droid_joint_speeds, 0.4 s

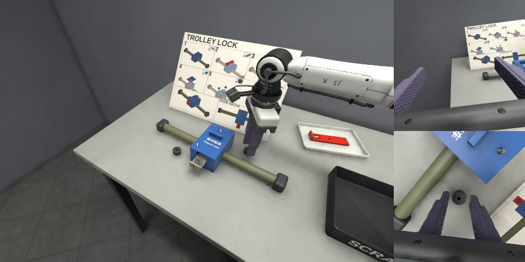R joints 92 36 -95 86 -88 86 -38, 522 -186 836, 0 1 -100, 100 -4 0, 38. L joints -14 42 56 114 114 -70 139, 426 414 1057, 81 -58 -7, -58 -81 3, 128. Torso joints 279. Base. Camera 153 -4 1253, 73 -3 -68, -5 -100 0

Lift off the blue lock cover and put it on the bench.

[0.22, 0.20, 0.08, 0.33, 0.09, -0.21, 1.84, 0.54, 0.00, 0.01, 0.00, 0.00, 0.00, 0.00, 0.01, 0.00, -0.003, 0.000, 0.000, 0.000]
